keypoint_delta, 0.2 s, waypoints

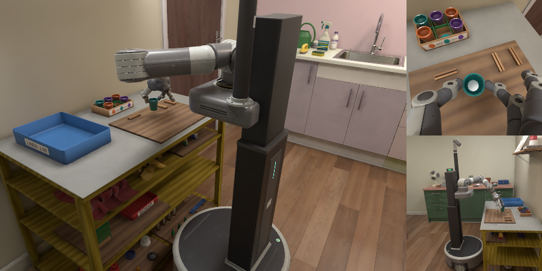R -249 527 1453, -32 82 48, 82 -1 57, 45, tips 0 -36 176, 30 106 170, 0 32 178, -30 104 173. Base. Camera 1433, 1 45 89, 100 -2 0

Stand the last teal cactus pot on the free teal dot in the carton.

R474467508517500514495501493t500506499i500495503m500492498r500506496 B500500500
